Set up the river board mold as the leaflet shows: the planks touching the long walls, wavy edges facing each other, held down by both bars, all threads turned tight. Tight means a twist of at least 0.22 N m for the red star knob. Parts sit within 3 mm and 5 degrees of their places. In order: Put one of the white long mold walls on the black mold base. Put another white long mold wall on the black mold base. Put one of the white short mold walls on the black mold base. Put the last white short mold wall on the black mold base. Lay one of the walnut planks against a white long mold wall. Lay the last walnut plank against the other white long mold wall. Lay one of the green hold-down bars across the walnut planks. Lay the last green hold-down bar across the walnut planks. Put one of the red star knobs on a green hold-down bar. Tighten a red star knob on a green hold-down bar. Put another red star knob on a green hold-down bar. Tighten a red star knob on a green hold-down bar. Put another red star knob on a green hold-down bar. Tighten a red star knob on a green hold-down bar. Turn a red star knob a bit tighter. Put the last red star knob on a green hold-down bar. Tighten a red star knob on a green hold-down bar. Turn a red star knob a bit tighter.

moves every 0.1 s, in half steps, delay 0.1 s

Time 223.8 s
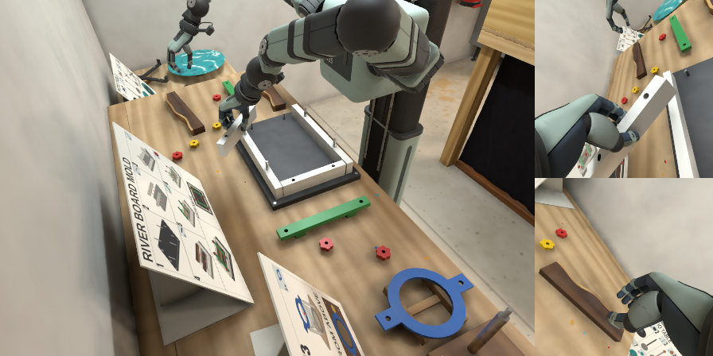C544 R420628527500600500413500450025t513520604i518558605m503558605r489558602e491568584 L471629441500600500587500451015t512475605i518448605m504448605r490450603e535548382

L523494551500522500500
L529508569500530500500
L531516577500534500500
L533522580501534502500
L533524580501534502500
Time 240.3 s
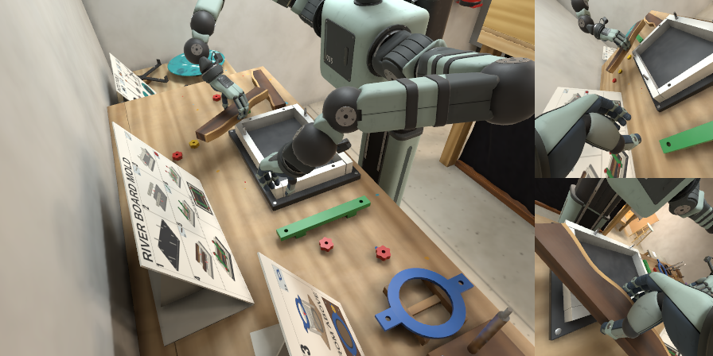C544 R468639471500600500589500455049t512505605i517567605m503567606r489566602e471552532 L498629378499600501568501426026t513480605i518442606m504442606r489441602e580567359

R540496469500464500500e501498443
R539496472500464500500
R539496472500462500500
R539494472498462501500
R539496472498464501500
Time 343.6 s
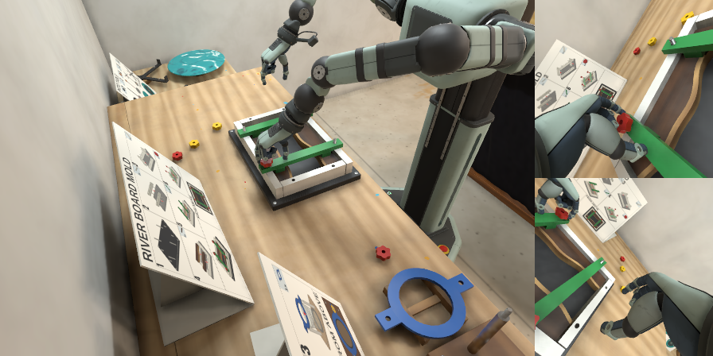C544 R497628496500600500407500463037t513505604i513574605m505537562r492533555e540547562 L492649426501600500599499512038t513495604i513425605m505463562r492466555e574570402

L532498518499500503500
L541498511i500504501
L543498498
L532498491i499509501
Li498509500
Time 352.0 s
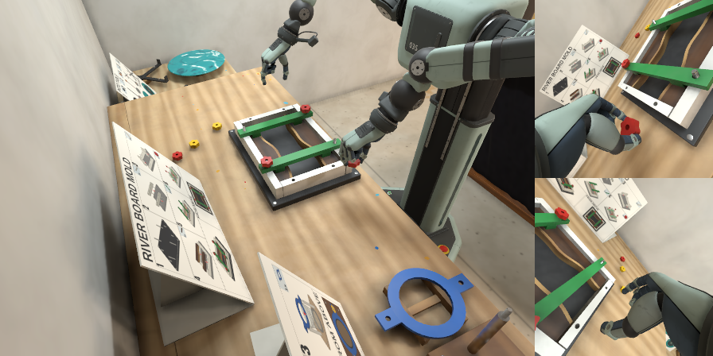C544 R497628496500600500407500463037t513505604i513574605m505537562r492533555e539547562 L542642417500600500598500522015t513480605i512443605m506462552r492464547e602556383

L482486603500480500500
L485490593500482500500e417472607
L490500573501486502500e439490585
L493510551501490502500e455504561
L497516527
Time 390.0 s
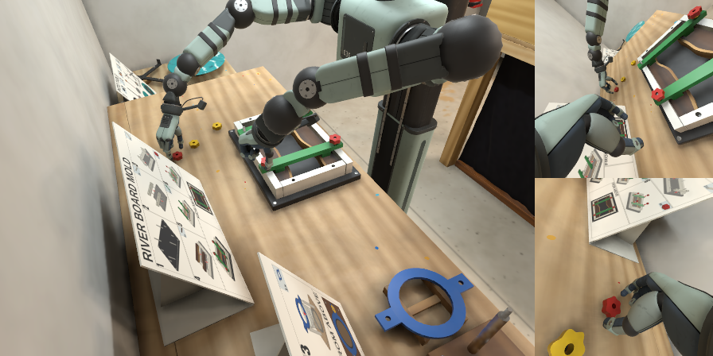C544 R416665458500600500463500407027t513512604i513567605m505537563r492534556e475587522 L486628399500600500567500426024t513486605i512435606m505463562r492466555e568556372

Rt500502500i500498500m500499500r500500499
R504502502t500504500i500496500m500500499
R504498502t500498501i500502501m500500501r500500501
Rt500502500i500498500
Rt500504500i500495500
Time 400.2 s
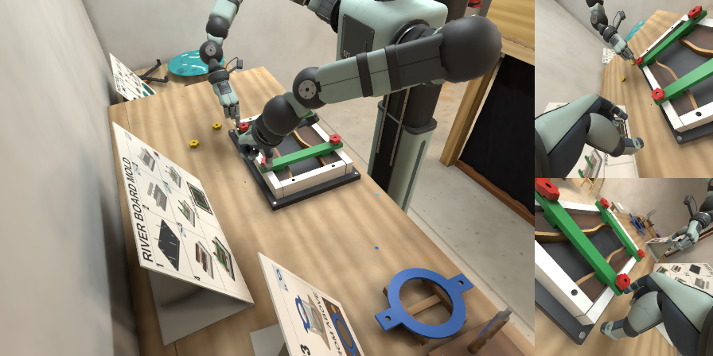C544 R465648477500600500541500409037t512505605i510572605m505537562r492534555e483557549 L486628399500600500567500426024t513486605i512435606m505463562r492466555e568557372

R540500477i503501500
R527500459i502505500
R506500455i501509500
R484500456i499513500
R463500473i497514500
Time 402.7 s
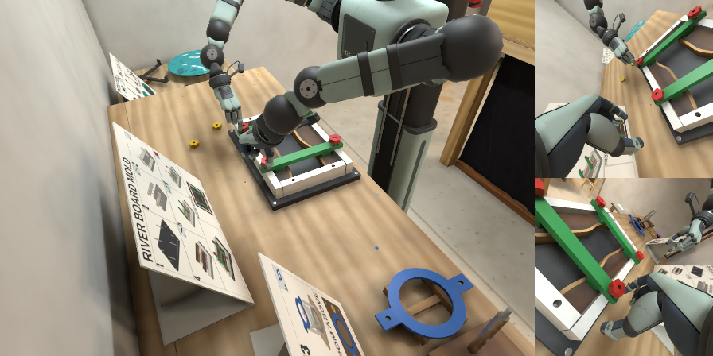C544 R465648470500600500542500409039t512505605i512576605m505537562r492534555e481559543 L486628399500600500567500426024t513486605i512435606m505463562r492466555e568557372

R502498543i501495501
R519498540
R538498524i502494501
R546498503i503498501
R539500479i502502500
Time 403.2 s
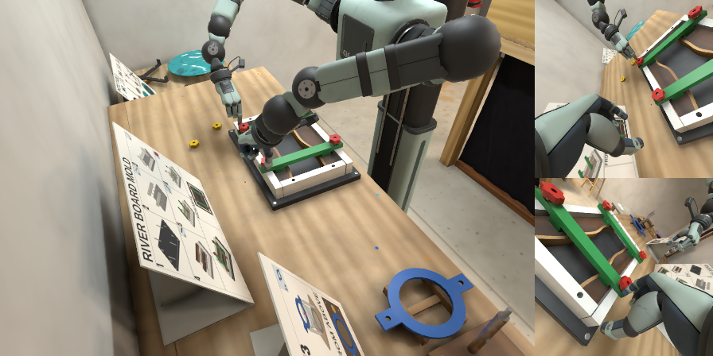C544 R468648478500600500541500409035t512505605i512568606m505537562r492534555e483557549 L486628400500600500567500426024t513486605i512435606m505463562r492466555e568557372

R528500465i502505500e491506477
R516500472i501509500
Ri499513500
Ri499511499
R501498497i499509499
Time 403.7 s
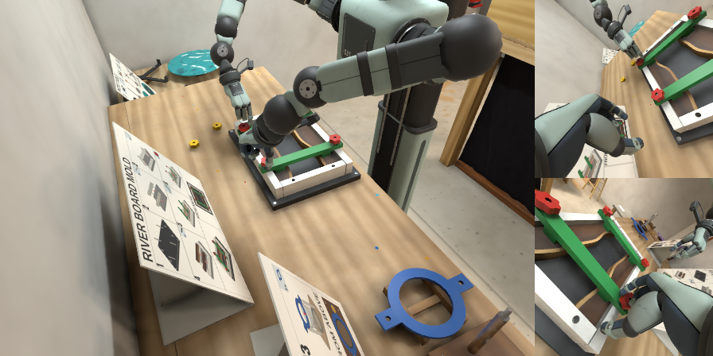C544 R473648473500600500542500409036t512505605i515571606m505537562r492534555e482557546 L486629399500600500567500426024t513486605i512435606m505463562r492466555e567556372

Ri499506499
hold
R504500502t500502500i497498500
R513500506i498496500
R519500505500496500500t501508500i499489501m500500499r500500499
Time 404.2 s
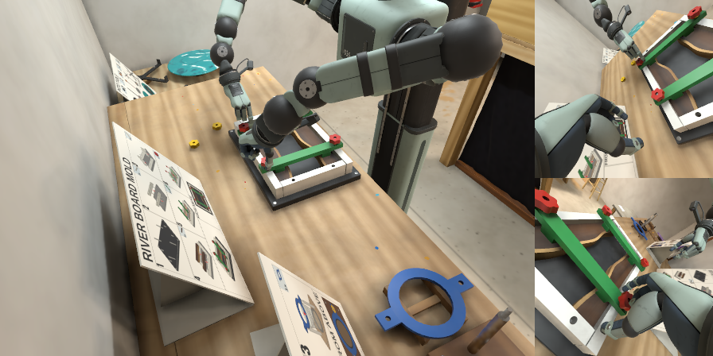C544 R473648473500600500542500409039t512506605i513578605m505537562r492534555e482557546 L486629399500600500567500426024t513486605i512435606m505463562r492466555e568556372

R511500484500482500500t501518498i501480499m500500497r500500498
R500500465500468500500t501518498i501481499r500500497
R487500459500464500500t499496500i499503500m500500502r500500501
R482500466500466500500t499495501i499505501
R487498482498472501500t499491501i498510500
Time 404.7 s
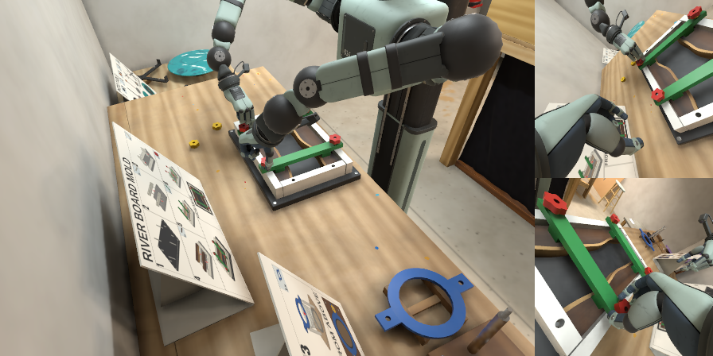C544 R473648466500600500561500421019t513518604i513563605m505537561r492534554e480559535 L486628399500600500567500426024t513486605i512435606m505463562r492466555e567556372

R496498498500480500500t500496500i500503500
R502498503500490500500
hold
hold
Rt500502500i500498500
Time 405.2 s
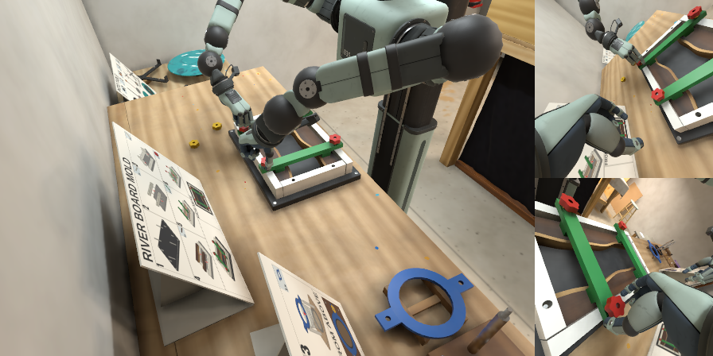C544 R472648465500600500570500429028t512512604i513568606m505537563r492534555e480559531 L486628399500600500567500426024t513486605i512435606m505463562r492466555e568556372

Rt500504500i500497500
Rt500501500i500500499
Rt500501500i500499500
Rt500507499i500492499m500500499
Rt500501500i500498500m500499500
Rt500504500i500497500
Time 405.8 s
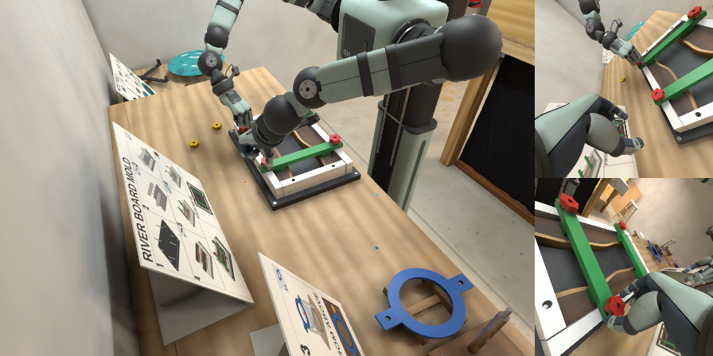C544 R472648465500600500570500429020t513516604i513562605m505537562r492534555e480559531 L486628399500600500567500426024t513486605i512435606m505463562r492466555e568556372

Rt500499500i500496500
Rt500499500i500496500
Ri500496500m500501500
R501500502i500496500
Ri500496500
Ri500496500
Rt501508499i501493498m500500499
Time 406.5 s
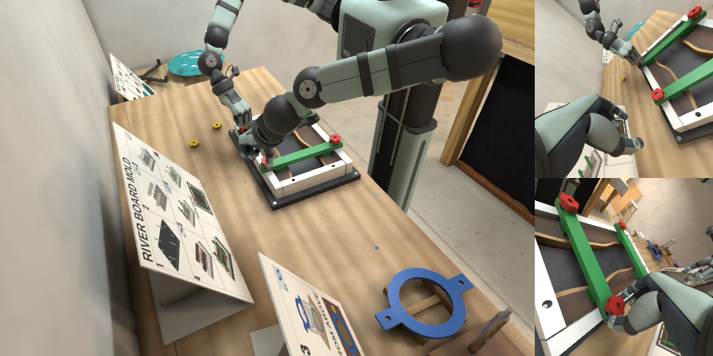C544 R472648465500600500570500429017t513517604i513555605m505537562r492534555e480559531 L486628399500600500567500426024t513486605i512435606m505463562r492466555e568556372

Rt501518496i502484494m500500497r500500498
Ri502485495
Rt501517496i502484495m500500497r500500497
Rm500500497
Rt501517496i503483494r500500498
Rt501518496m500500497r500500498
Ri503482494r500500498
Rt501519495m500500498r500500498
Ri503481493m500500498r500501498
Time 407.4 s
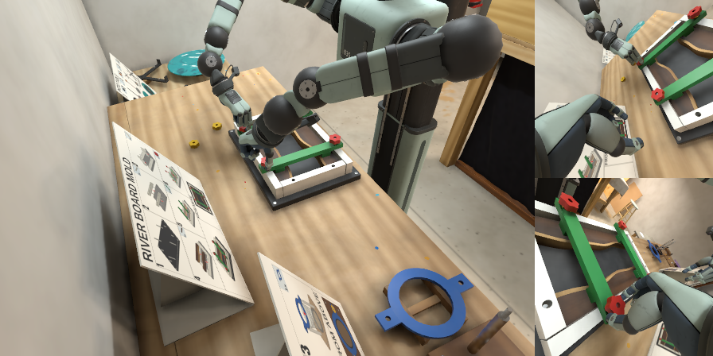C544 R471648465500600500570500429015t513518604i513555605m506537555r492534550e480559531 L486628399500600500567500426024t513486605i512435606m505463562r492466555e568556372

R502498503t501520495m500500498r500501498
Ri504480492m500500498
Rt501521494i504479492m500501498r500501499
Rr500501499
Rt502523493i502477491
Rt503524493i502476490r500501499
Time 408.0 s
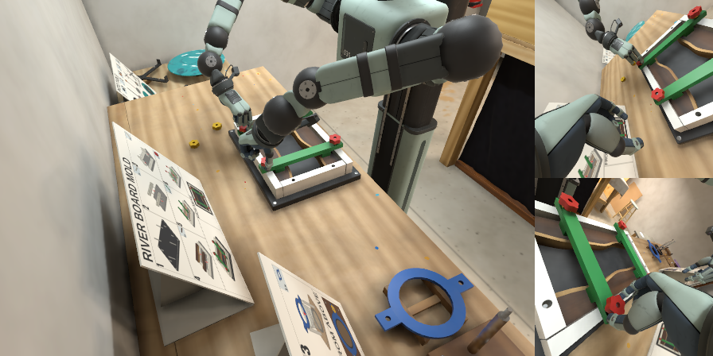C544 R471648465500600500570500429015t511519604i514555605m506538552r492536547e480559532 L486629399500600500567500426024t513486605i512435606m505463562r492466555e568556372

R500498504500524500500
R499498503500556500500t505526492i504475489
R500498504500574500500t505527490i502473487
R500496504500578500500t507527491e503502552
R499496503500578500500i505473488
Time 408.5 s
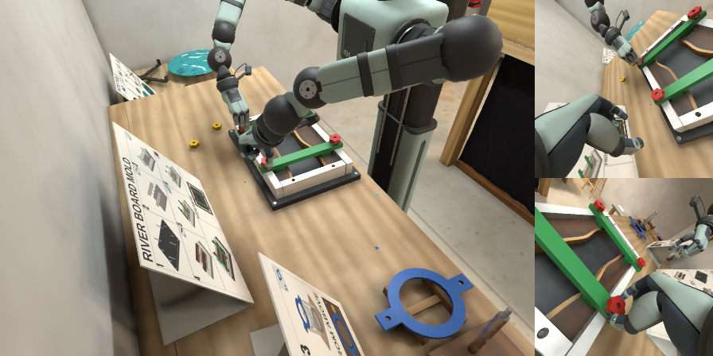C544 R471648465500600501529500404015t511519604i513555605m506538552r492536547e481559542 L486628399500600500567500426024t513486605i512435606m505463562r492466555e568556372

R502496503499578498500
R504496502497578499500
R504496502500578500500
R505496501500578500500
R506496499500578500500
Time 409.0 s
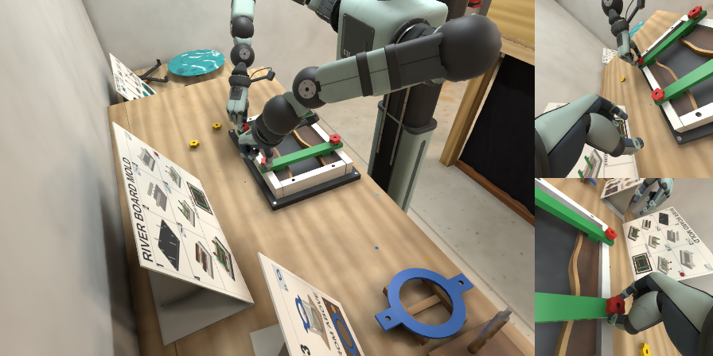C544 R471649465500600500459500409014t509519604i514555605m506538552r492536547e482555542 L486628400500600500567500426024t513486605i512435606m505463562r492466555e568556372

R506496499499578498500t509527490
R506498499499578498500
R508498498500578500500
R508498498502578499500t513527490i503474488
R508498498500564500500t516526491
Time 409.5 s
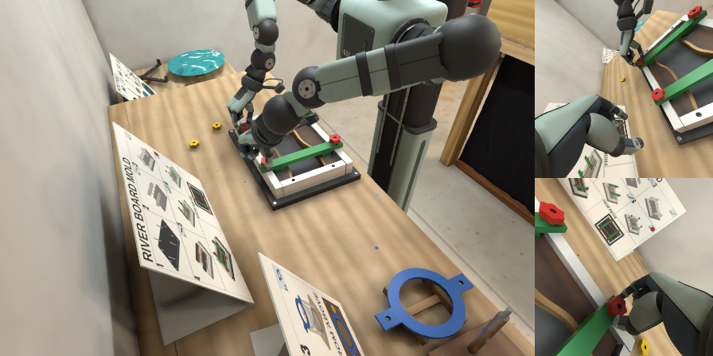C544 R471648466500600500409500459013t504521603i515555605m506538552r492536547e489548518 L486629400500600500567500426024t513486605i512435606m505463562r492466555e568556372

R509498499500544500500
R507500500499532498500t518526490
R507500500501528497500
R509500499502528499500t520526490e508510470
R509500499502528499500
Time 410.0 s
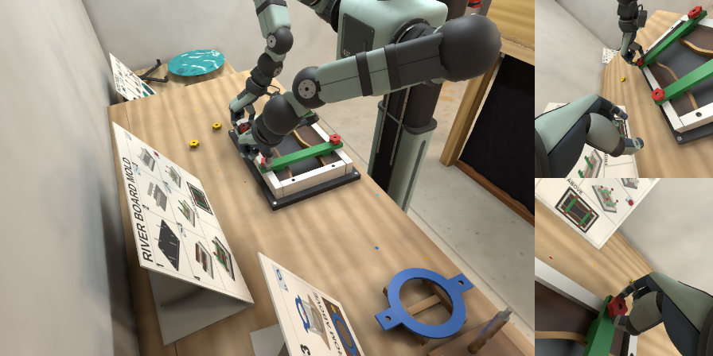C544 R471648466499600500401499489012t504521603i515555605m506538552r492536547e493548507 L486629400500600500567500426024t513486605i512435606m505463562r492466555e568556372

R503498501500490500500
Rt521526490
hold
hold
hold
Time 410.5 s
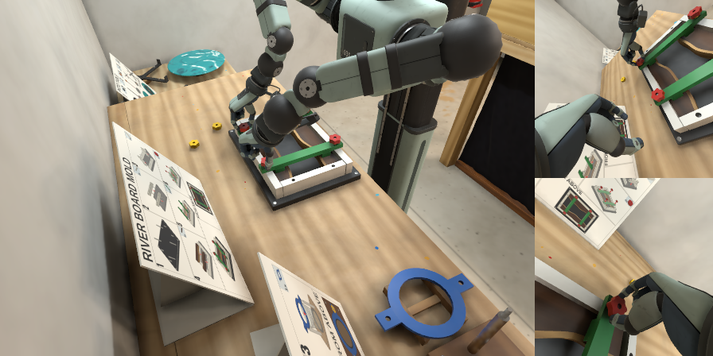C544 R470648466499600499401499484014t508520603i515555605m506538552r492536547e492548509 L486628400500600500567500426024t513486605i512435606m505463562r492466555e568557372

R504498500500488500500t510514497i500485495
R504498500500474500500t501500500i500500501
R503498501500472500500t500499500i501500500
R503498501500474500500i501500500
R501498502500482500500t500500499i500500499
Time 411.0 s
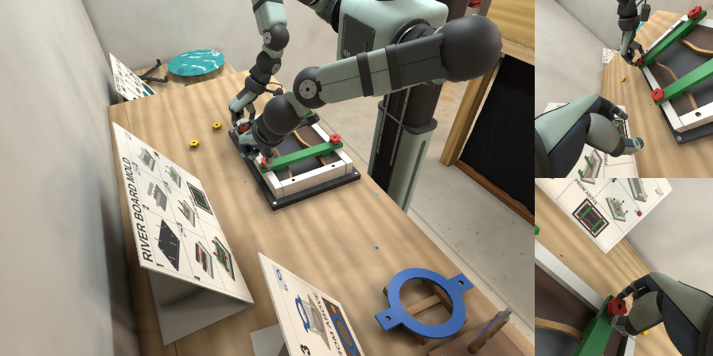C544 R471648465499600500406499465017t508518604i515557606m506538552r492536547e490548515 L486628399500600500567500426024t513486605i512435606m505463562r492466555e568557372

R501498502500490500500t500499500
Rt500496500i500504500
Rt503494501i499508500m500499504r500499504
Rt504496501m500499505r500497505
Rt504499501i498504500m500500505r500498506
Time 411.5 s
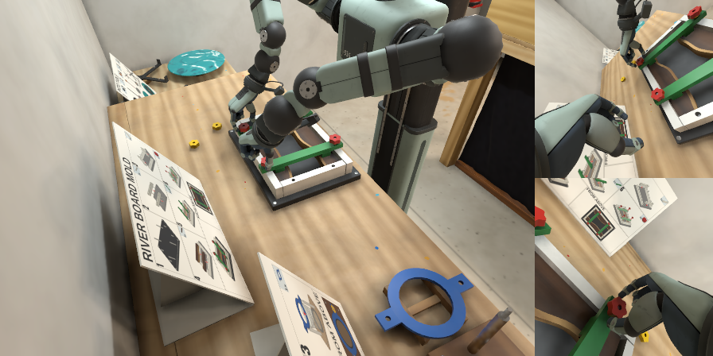C544 R471648465499600500408499461025t510513604i514564605m506537556r492535550e489548517 L486629399500600500567500426024t513486605i512435606m505463562r492466555e568557372

R501496502t502500500m500500505r500499505
R501482502t501498500i499503500m500500505
R502462503t501498500r500500502
R502442503
R502434503
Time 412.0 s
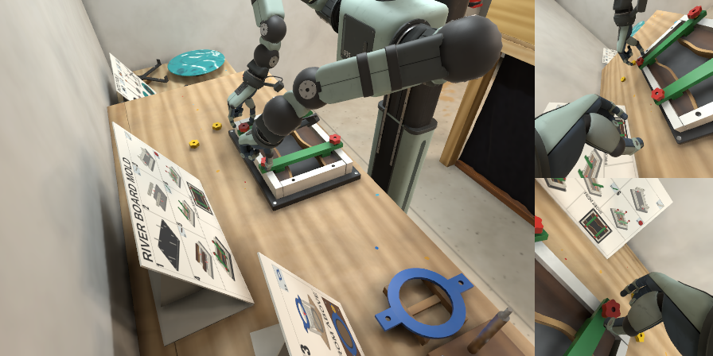C544 R471641465499600500408499461028t512511604i513567605m506537562r492534555e492543520 L486629399500600500567500426024t513486605i512435606m505463562r492466555e568557372

R502454503
R501482502
hold
hold
hold
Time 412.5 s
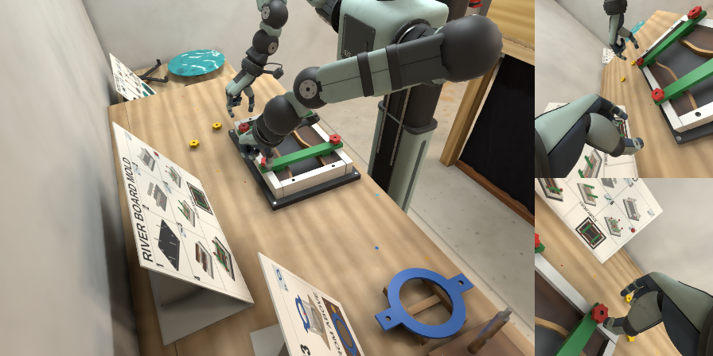C544 R471635465500600500408500461028t513511604i513568605m506537562r492534555e494540523 L486629399500600500567500426024t513486605i512435606m505463562r492466555e567557372

hold
B497500500
B487500501
B472499502
B459499504
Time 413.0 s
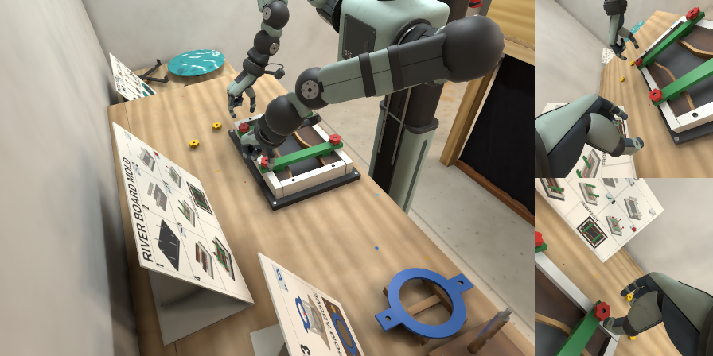C544 R475636467500600500408500461028t513511604i513568605m506537562r492534555e499540525 L490629401500600501568500426024t513486605i512435606m505463562r492466555e573556375

B448499505
B441499505
B439498505
B441498505
B446499504
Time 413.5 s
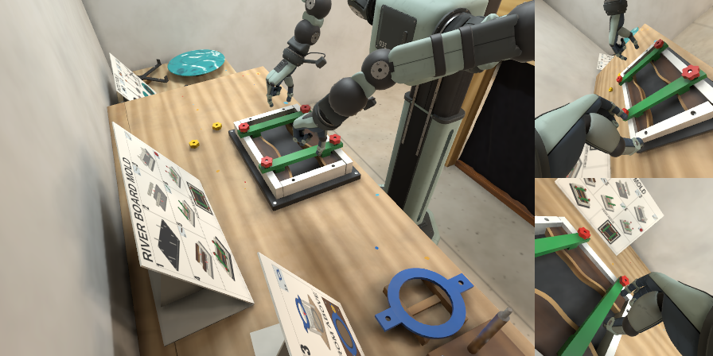C544 R505635478499600500409499459028t513511604i513568605m506537562r492534555e527540536 L522628412500600500569501428024t513486605i512435606m505463562r492466555e603557387

B455499503
B466499503
B480500502
hold
hold
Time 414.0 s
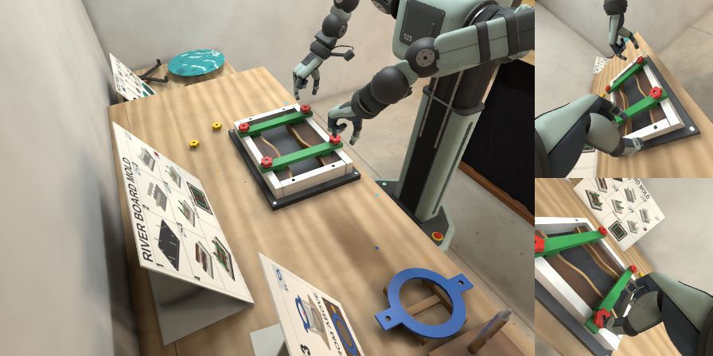C544 R520635483499600500409499459028t513511604i513568605m506537562r492534555e540540541 L537628418499600500570501428024t513486605i512435606m505463562r492466555e618557393

hold
hold
R509494507498498501500
hold
hold
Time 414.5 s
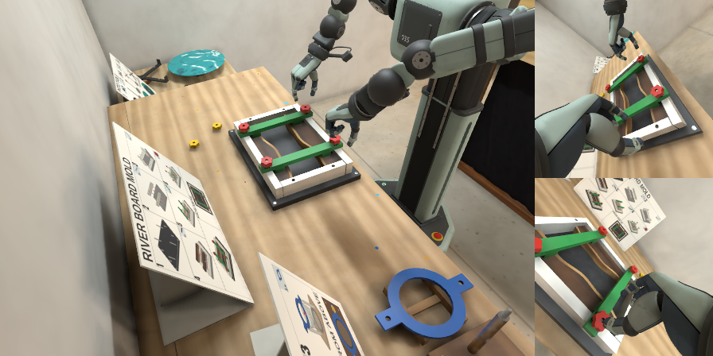C544 R519635483499600499409499458028t513511604i513568605m506537562r492534555e540540542 L536628417500600500570501428024t513486605i512435606m505463562r492466555e618556393

hold
R498502501
hold
R502498503500498500500
R502498503500492500500
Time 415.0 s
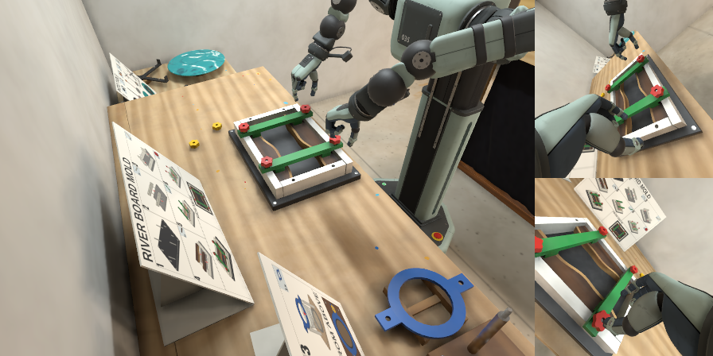C544 R519635483500600499410500457028t513511604i513568605m506537562r492534555e540540542 L536629417500600500570500428024t513486605i512435606m505463562r492466555e618557393

R501498506498486501500
R500500507498480501500
R500502507501474502500
R500502507501468502500
R500502507500464500500
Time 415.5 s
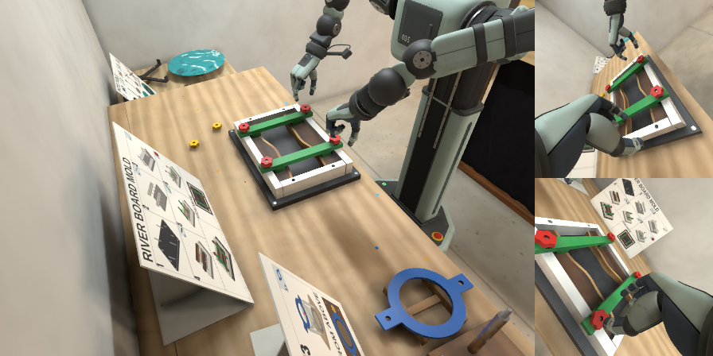C544 R518636484499600500420499439028t513511605i513568605m506537562r492534555e537542550 L536629417500600500570500428024t513486605i512435606m505463562r492466555e618557393

R500502507500464500500
R500502507500464500500
R500502507500464500500
R500502507501464502500
R500502507499464503500
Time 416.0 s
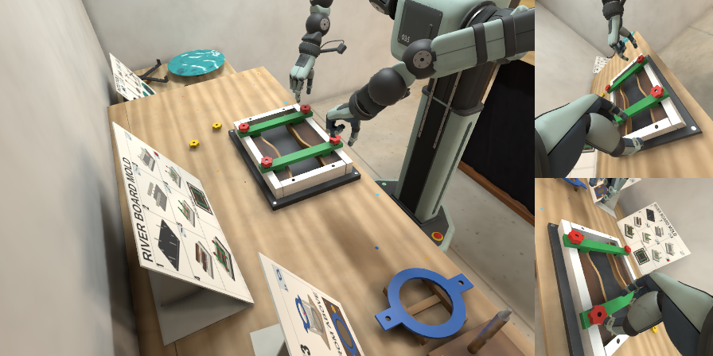C544 R518637485500600500445500416028t513511605i513568605m506537562r492534555e533547562 L536628417500600500570500428024t513486605i512435606m505463562r492466555e618557393

R500502507498464501500
R500502507500464500500e489526529
R500504507500464500500
R500502507500466500500
R501502506501464502500
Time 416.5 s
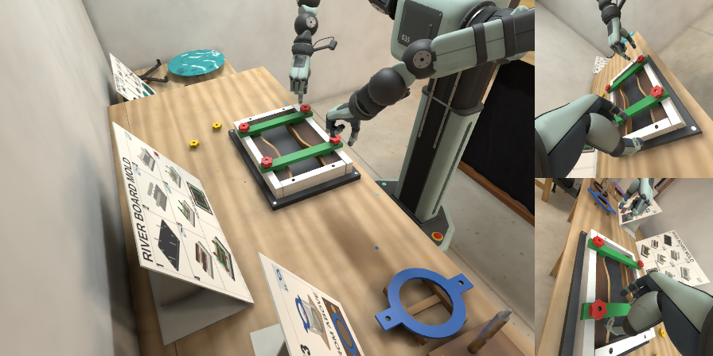C544 R518638486500600499476499403028t513511605i513568605m506537562r492534555e531552570 L536628417500600500570500428024t513486605i512435606m505463562r492466555e618557393

R501502506501464502500
R500504504500466500500
R500502504500470500500
R500502504500474500500
R502502503500480500500
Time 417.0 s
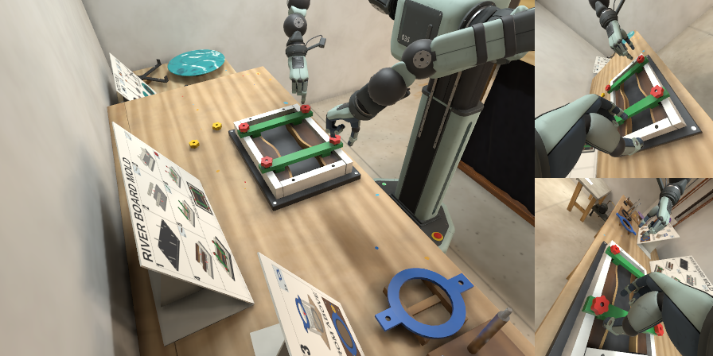C544 R518638487500600500506500400028t513511605i513568605m506537562r492534555e530554570 L536628417500600500570500428024t513486605i512435606m505463562r492466555e618557393

R502500503500486500500
R502500503500492500500
R502500503500496500500
hold
hold
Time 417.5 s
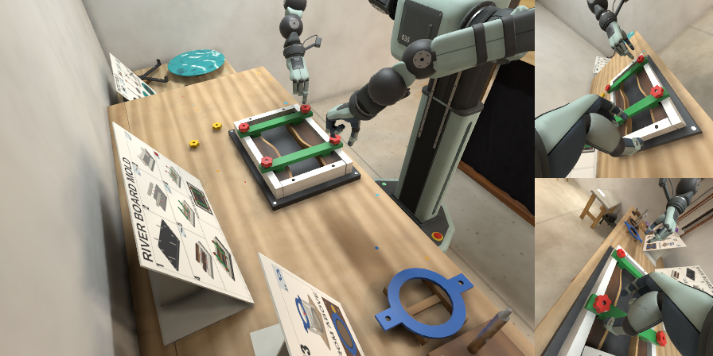C544 R518639487500600500513500401028t513511605i513568605m506537562r492534555e530555570 L536628417500600500570500428024t513486605i512435606m505463562r492466555e618557393

hold
R504502500500504500500
R508506498500510500500
R510514497500518500500
R511520496500522500500
R510528497502516499500
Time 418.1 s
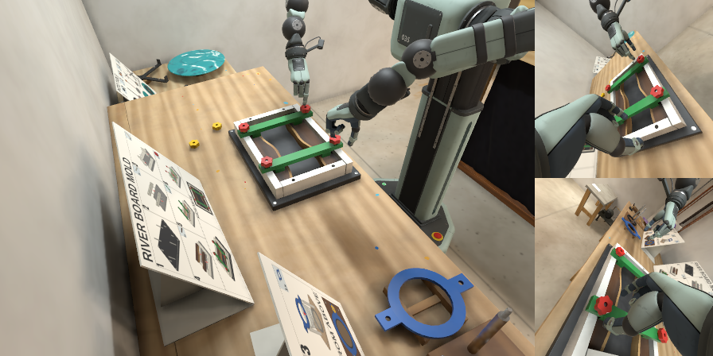C544 R519641487500600500504500400028t513511604i513568605m506537562r492534555e529556569 L536628417500600500570500428024t513486605i512435606m505463562r492466555e618557393

R506532499501510502500t500502500i500498500
R503528501t500503500
R503520501500502500500t500510499i500491499m500499499r500500499
R501510502t500501500i500499500m500499501r500500501
Rt500499500i499500500
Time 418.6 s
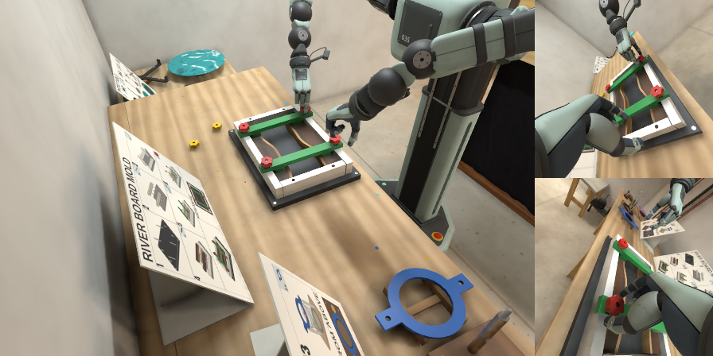C544 R520648486500600501497501400020t513517604i513562605m506537562r492534555e528558567 L536629417500600500570500428024t513486605i512435606m505463562r492466555e618557393

Ri500503500r500500501
Rt500501500i500498500
Rt500505500i500495500
hold
Rt500505500i500495500
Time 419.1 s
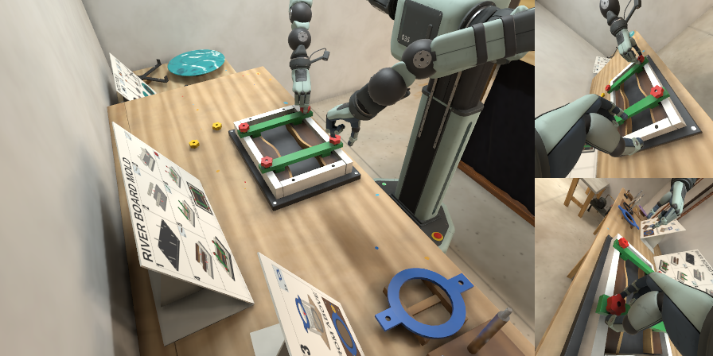C544 R520648486500600501497501400018t513518604i513561605m506536563r492534556e528558567 L536628417500600500570500428024t513486605i512435606m505463562r492466555e618557393

Rt500504500i500495500
Rt500504500i501500500
Rt500504499i501494499
Rt501515496i502483495m500500498r500500498
Rt503525491i504473490m500500497
Rt503527489i505471488r500500497
Rt503528489m500500497
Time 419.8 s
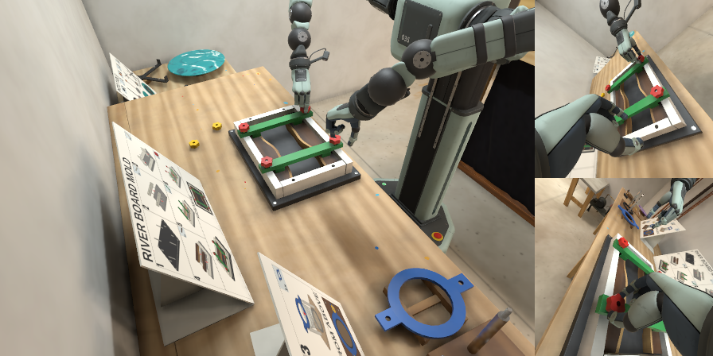C544 R519648486500600501497501400012t512522604i518557606m506536560r492534554e528558567 L536629417500600500570500428024t513486605i512435606m505463562r492466555e618557393

Rm500500497r500500498
Rt506527489r500500498
Rm500500497r500500498
hold
R501498502500506500500m500500497r500500498
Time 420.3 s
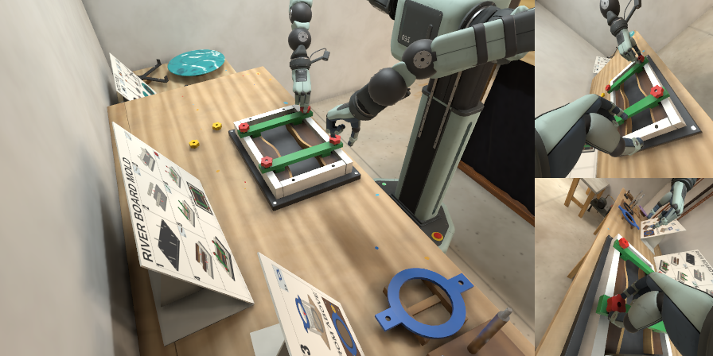C544 R520648486500600501497501400012t512522604i512558605m506536556r492534551e527558567 L536628417500600500570500428024t513486605i512435606m505463562r492466555e618557393

R501498502500532500500e498502501
R501498502500558500500
R503498501498572501500m500501499r500501498
R503498501498576501500
R504498500499576498500
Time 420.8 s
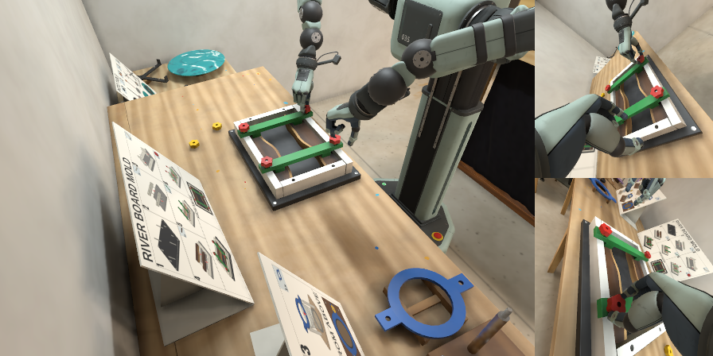C544 R520648486500600501450500414013t512522604i512557605m506537554r492535548e528555561 L536628417500600500570500428024t513486605i512435606m505463562r492466555e618557393

R504500500499574498500
R504500500499574498500m500501499r500501499
R506500499499576498500
R506502499499576498500
R504502500502576499500
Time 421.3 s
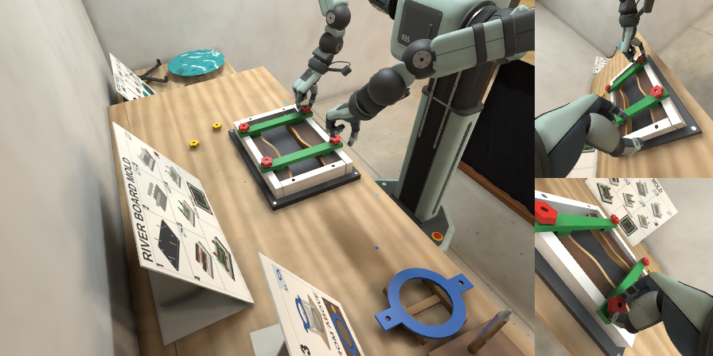C544 R520648486500600500406500466013t509522604i512557605m506538553r492536547e535548534 L536629417500600500570500428024t513486605i512435606m505463562r492466555e618556393

R505502501501578497500
R505502501501578497500t510528490e525520427
R506504503501576497500e529518434
R506504503501578497500t513527489
R506504503501578497500e528520444
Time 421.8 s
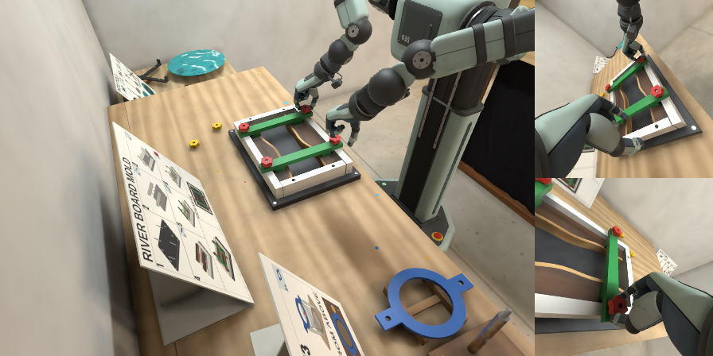C544 R519648486499600500406499534013t506522603i512557605m506538553r492536547e544551516 L536629417500600500570500428024t513486605i512435606m505463562r492466555e618557393

R506504503502576496500e530520448
R508504505502578496500
R508504505501576497500t516528489i505473489e521526457
R509504504500558496500e518520468
R504498502500474500500t520528489e489498513
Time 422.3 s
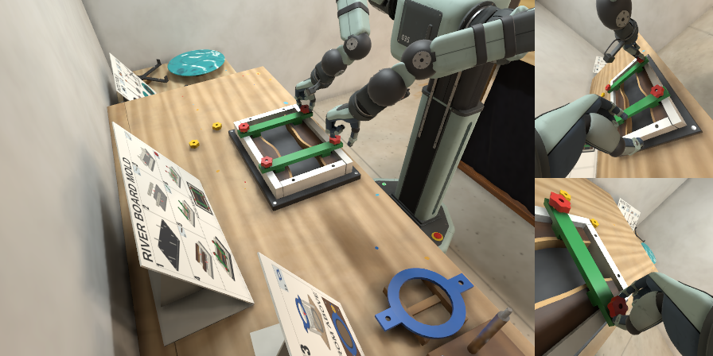C544 R519648486498600501444499583012t502523603i515557605m506538553r492536547e550555505 L535629417500600500570500428024t513486605i512435606m505463562r492466555e618556393

hold
Rt521529488
R500500500
hold
R500500500499508498500
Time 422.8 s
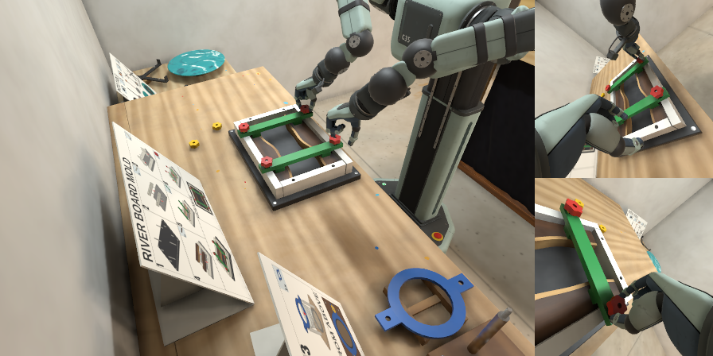C544 R519648486498600501428498570013t507522604i514557605m506538553r492536547e548554508 L536628417500600500570500428024t513486605i512435606m505463562r492466555e618557393

R501500502499518498500e511502487
R501500502500526500500t519530487
R501500502500496500500e495504503
hold
hold
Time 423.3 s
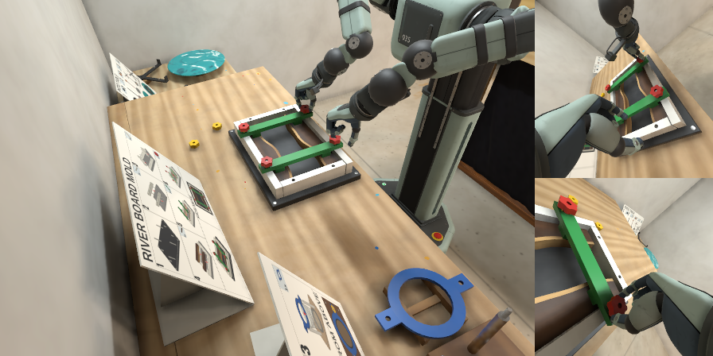C544 R519648486498600501430498571013t507522604i514557605m506538553r492536547e548554508 L536629417500600500570500428024t513486605i512435606m505463562r492466555e618557393

hold
hold
R501500502500488500500t512523493i502479493
R501500502500474500500t506508499i500493499
R500500500499470498500t500499500i499500500
